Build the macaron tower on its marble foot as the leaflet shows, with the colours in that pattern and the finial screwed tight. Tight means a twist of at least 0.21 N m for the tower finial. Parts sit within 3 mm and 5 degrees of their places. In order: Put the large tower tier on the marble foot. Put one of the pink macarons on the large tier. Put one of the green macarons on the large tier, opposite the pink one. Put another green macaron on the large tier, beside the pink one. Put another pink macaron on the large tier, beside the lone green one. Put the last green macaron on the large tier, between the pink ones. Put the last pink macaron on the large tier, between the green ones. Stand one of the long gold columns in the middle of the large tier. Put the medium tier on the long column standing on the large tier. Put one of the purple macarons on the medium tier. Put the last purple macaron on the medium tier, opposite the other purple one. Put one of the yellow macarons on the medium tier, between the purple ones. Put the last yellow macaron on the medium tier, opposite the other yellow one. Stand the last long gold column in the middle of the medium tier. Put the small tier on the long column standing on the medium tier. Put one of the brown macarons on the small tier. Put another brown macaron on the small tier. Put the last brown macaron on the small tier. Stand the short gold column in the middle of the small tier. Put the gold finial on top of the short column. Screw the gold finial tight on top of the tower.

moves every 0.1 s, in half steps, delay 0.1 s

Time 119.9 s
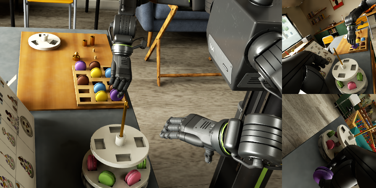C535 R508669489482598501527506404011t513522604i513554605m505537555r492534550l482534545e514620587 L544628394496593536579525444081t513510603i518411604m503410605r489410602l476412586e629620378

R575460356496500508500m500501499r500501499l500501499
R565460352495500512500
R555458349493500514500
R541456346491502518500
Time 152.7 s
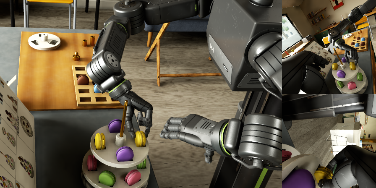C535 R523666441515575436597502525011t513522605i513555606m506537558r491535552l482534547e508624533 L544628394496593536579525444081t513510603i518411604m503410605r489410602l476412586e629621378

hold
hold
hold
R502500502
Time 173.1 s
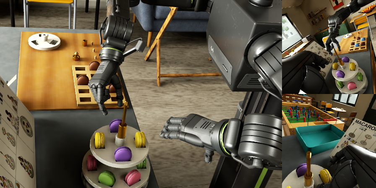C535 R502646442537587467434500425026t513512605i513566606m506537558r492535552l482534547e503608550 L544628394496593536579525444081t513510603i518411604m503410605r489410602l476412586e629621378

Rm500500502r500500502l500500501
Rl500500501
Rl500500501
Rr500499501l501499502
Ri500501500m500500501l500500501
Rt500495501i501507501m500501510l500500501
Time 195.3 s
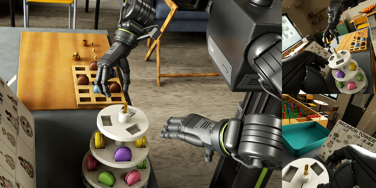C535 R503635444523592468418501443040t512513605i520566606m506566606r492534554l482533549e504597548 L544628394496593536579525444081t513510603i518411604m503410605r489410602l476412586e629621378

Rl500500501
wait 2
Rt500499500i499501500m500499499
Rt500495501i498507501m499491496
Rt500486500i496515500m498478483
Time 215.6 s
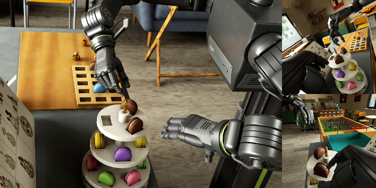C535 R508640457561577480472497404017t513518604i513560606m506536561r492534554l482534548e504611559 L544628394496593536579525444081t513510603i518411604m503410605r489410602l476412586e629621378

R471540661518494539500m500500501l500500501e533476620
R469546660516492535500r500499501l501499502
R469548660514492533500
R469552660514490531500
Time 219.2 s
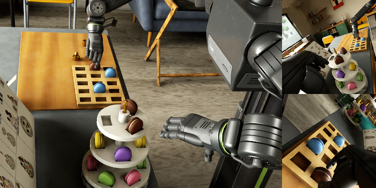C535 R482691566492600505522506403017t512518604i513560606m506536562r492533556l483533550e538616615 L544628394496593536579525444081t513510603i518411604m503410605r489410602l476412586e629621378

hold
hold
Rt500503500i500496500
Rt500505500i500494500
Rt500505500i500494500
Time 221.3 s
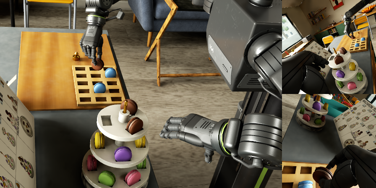C535 R486664525522598501465508407011t512522604i513555606m506537554r492534550l482534545e528609607 L544628394496593536579525444081t513510603i518411604m503410605r489410602l476412586e629621378

R521442345487548481500r500501499l500501499e436474426
R523442345485546481500e437474418
R523442345485546483500e439474410
R523442345483546483500e443474405
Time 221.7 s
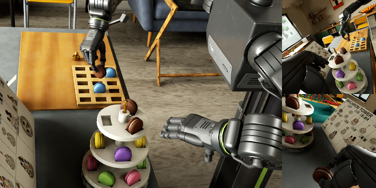C535 R489655500531594488443508418011t512522604i513555606m506538554r492535549l482534544e518606596 L544628394496593536579525444081t513510603i518411604m503410605r489410602l476412586e629621378

R525442347481546485500e448474397
R525442347479546485500e454474393
R527440349479546487500
R527442349479546489500
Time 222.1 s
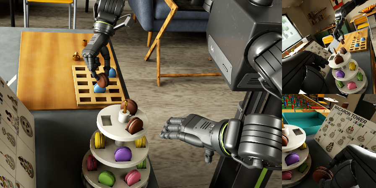C535 R493646475534590471425507434011t512522604i513555606m506538554r492535549l482535544e509601580 L544628394496593536579525444081t513510603i518411604m503410605r489410602l476412586e629621378

R529444349477548489500
R531450350475548490500
R528464361472550492500e487510377
R527482381472548494500e495522387
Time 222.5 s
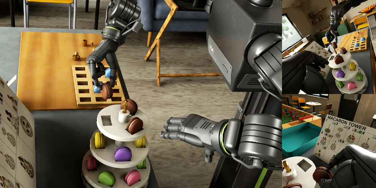C535 R497638450530583453411506454011t512522604i513555606m506538554r492535549l482535544e504599560 L544628394496593536579525444081t513510603i518411604m503410605r489410602l476412586e629621378

R519506419476540495500e499530420
R513524453482528497500e501536448
R505524480490516499500
R502518496
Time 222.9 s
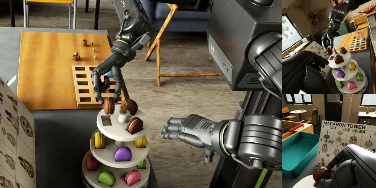C535 R499638436521576439404504473011t512522604i513555606m506538554r492535549l482535544e503602546 L544628394496593536579525444081t513510603i518411604m503410605r489410602l476412586e629620378

R502506500498504500500
hold
hold
hold
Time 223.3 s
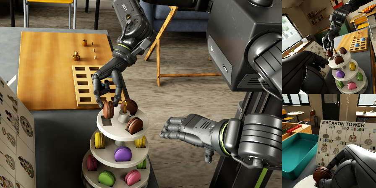C535 R499640435519575437403504475011t512522604i513555606m506538554r492535549l482535544e503605544 L544628394496593536579525444081t513510603i518411604m503410605r489410602l476412586e629621378

R502516502500500502500t500506499i501493498m500500501r500501500
R502530500500500504500l500500501
R502534500t501505499i501494498m500500502r500500501
R502528500t501505499i501495499l500499502
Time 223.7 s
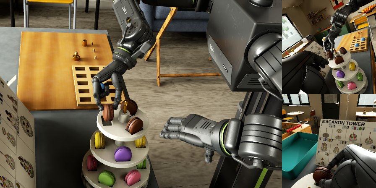C535 R500643435519576437403503475012t512522604i513554605m506537555r492536549l482535544e503606544 L544628394496593536579525444081t513510603i518411604m503410605r489410602l476412586e629621378

Ri501496499m500499502r500499502
Rt501504499
Rm500500502l501500501
Rr500500501
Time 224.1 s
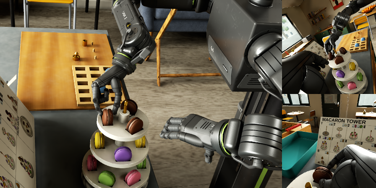C535 R499645435518576437403502475011t512522604i513555605m506537557r492535551l482534546e504609544 L544628394496593536579525444081t513510603i518411604m503410605r489410602l476412586e629621378

hold
Rr500500501l500500501
Rm499500501
hold
R502498504
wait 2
R502498504t500502500i500498500
R502498504498500500500t500501500i500499500
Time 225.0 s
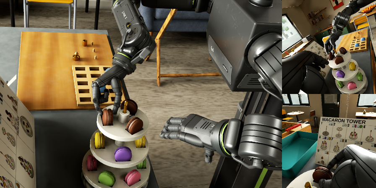C535 R499645435518576437403502475012t513521604i513555605m505537558r492535552l482534547e504609544 L544628394496593536579525444081t513510603i518411604m503410605r489410602l476412586e629621378

Rt500499500i500501500
R502498504500500500500t500498500i500502500
R502496502t500497500i500502500
R502488504t500497500i500502500
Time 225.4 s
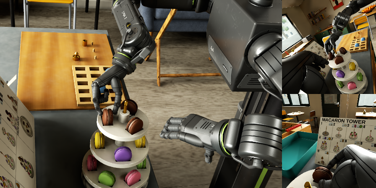C535 R499645435518575437403502475014t512520604i513556606m505537558r492535552l482534547e504609544 L544628394496593536579525444081t513510603i518411604m503410605r489410602l476412586e629621378

R502474506502502500500t500499500i500503500m500500501r500500501l500500501
R501460518504504500500m500500502r500500502e498468508
R495464556506506500500m500499503l500499502e498464542
R490480598508508500500r500500502e499470580
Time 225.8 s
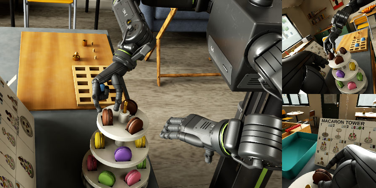C535 R499642436518576438403503476017t512518604i513559606m505537559r492535553l482534548e503607544 L544628394496593536579525444081t513510603i518411604m503410605r489410602l476412586e629621378

R484502637510508501500m500500502l500500501e503484616 Le496500498
R481520659510510501500l501500501e512498637
R478528669510508499500r500499501e525502650 Le500492500
R480538673510508499500e539510653
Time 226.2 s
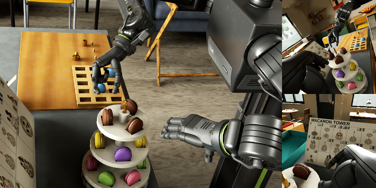C535 R497641454514579440402503481017t512518604i513560606m505537562r492535554l482533549e504603560 L544628394496593536579525444081t513510603i518411604m503410605r489410602l476412586e629621378

R480542673512508499500e553510655
R480542673510508499500e567510652
R478544673510508499500e582508647
R478544673510508499500e594510640
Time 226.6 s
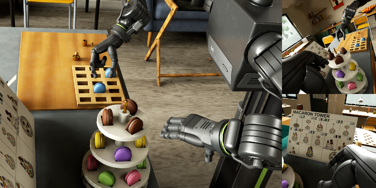C535 R493647481512582444401504486017t512518604i513560606m505537562r492534555l482533550e511605585 L544628394496593536579525444081t513510603i518411604m503410605r489410602l476412586e629621378

R478544673510506501500e605504630
R478544673510506501500
R476544673510508501500
R476542673510508501500
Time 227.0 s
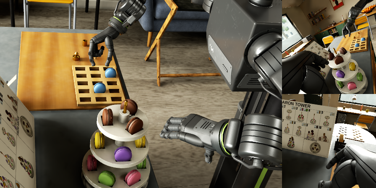C535 R489654508509585448401505489017t512518604i513560606m505537562r492534555l483533550e527606607 L544628394496593536579525444081t513510603i518411604m503410605r489410602l476412586e629621378

R476542671510508501500
R476542671510508501500
R474542671510510501500
R474542671510510501500
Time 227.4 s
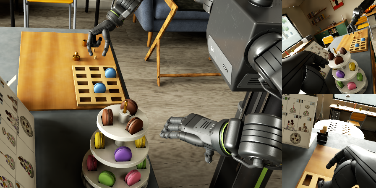C535 R484661535507587451400505494017t512518604i513560606m505537562r492534555l483533550e546607620 L544628394496593536579525444081t513510603i518411604m503410605r489410602l476412586e629621378

R474540671510510501500
R474542671510510501500
R472540671510510503500
R472542671512510503500
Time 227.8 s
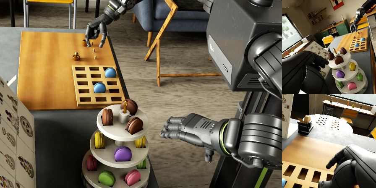C535 R480668563505589455400505500017t512518604i513560606m505537562r492534555l483533550e560608625 L544628394496593536579525444081t513510603i518411604m503410605r489410602l476412586e629621378

R470540671514510503500
R470542669514510503500
R470544667514512503500
R468546662516514503500
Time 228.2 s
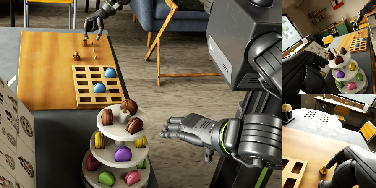C535 R474675590502592460400504505017t512518604i513560606m505537562r492534555l483533550e564607626 L544628394496593536579525444081t513510603i518411604m503410605r489410602l476412586e629621378

R469548646518514503500
R473548623518514503500
R479548583516512503500
R485544547514512501500
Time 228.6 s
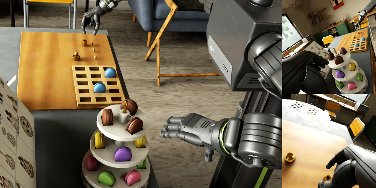C535 R469683614498595468401502513017t512518604i513560606m505537562r492534555l482533550e560608625 L544628394496593536579525444081t513510603i518411604m503410605r489410602l476412586e629621378

R491532519510508501500
hold
hold
hold
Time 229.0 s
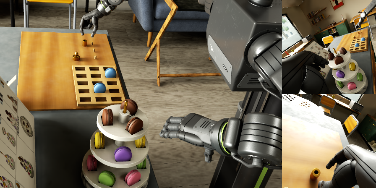C535 R467689620496596473402501518017t512518604i513560606m505537562r492534555l482533550e556610624 L544628394496593536579525444081t513510603i518411604m503410605r489410602l476412586e629621378

hold
hold
hold
R502498498
R502498498
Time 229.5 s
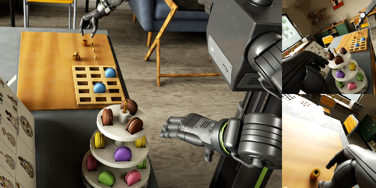C535 R467689620496596474402500518017t512518604i513560606m505537562r492534555l482533550e556610624 L544628394496593536579525444081t513510603i518411604m503410605r489410602l476412586e629621378

hold
R502500498
hold
hold
hold
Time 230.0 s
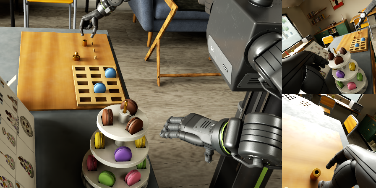C535 R467689620496596474402500518017t512518604i513560606m505537562r492534555l483533550e556610624 L544628394496593536579525444081t513510603i518411604m503410605r489410602l476412586e629621378

R499512490502500500500
R493524482
R491534475
R493534478502500502500
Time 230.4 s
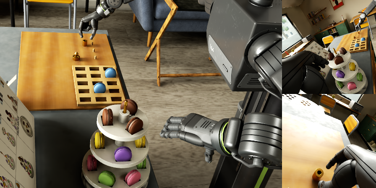C535 R466691618496597475402500518017t512518604i513560606m505537562r492534555l483533550e555610623 L544628394496593536579525444081t513510603i518411604m503410605r489410602l476412586e629621378

R497522484
hold
hold
hold
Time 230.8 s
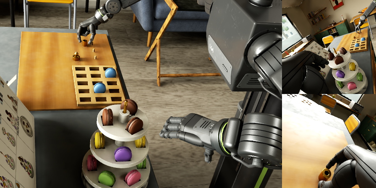C535 R465695616495597475402499518017t512518604i513560606m505537562r492534555l482533550e552612622 L544628394496593536579525444081t513510603i518411604m503410605r489410602l476412586e629621378

R502500500
R502500500
Rt500505500i499494500
hold
Rt500505500i500493500
Rt500504500i501493500
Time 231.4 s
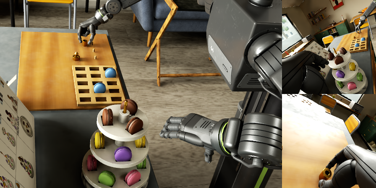C535 R465695616495597475402499518012t512522604i512556606m505537562r492534555l483533550e552612622 L544628394496593536579525444081t513510603i518411604m503410605r489410602l476412586e629621378

Rt500504500i501493500
Rt500499500i500497499
Rt501504499i501493498m500500499r500500499
Rt501506498i501493497m500500497r500500498l500500498
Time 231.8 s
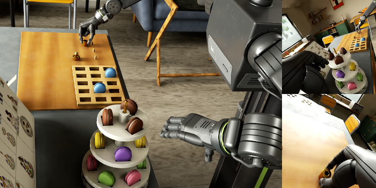C535 R465695616495597475402499518008t512523605i513552606m505537562r492534555l482533550e552612622 L544628394496593536579525444081t513510603i518411604m503410605r489410602l476412586e629621378

R502490500t501509498i501493498r500500497
R502472500498500498500m500500497l500500498
R502446492498494498500t500507498m500500497r500500498l500500498
R507420476498482498500r500500498
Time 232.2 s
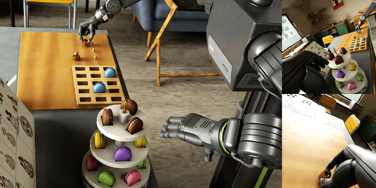C535 R465694616495597475402500518008t513524604i513551606m505537559r492534553l482533548e553611623 L544628394496593536579525444081t513510603i518411604m503410605r489410602l476412586e629621378

R515408447498470500500
R525408407498460500500m500500498r500501498l500501499
R533418374498456498500
R539428354498456498500
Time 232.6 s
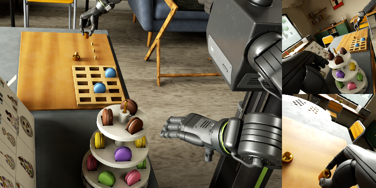C535 R467681609499597474400500505008t513524604i513551606m505537557r492534551l482533546e558608625 L544628395496593536579525444081t513510603i518411604m503410605r489410602l476412586e629621378

R541436344498458498500
R541442340498460498500
R544446338498464498500
R544448336498466498500
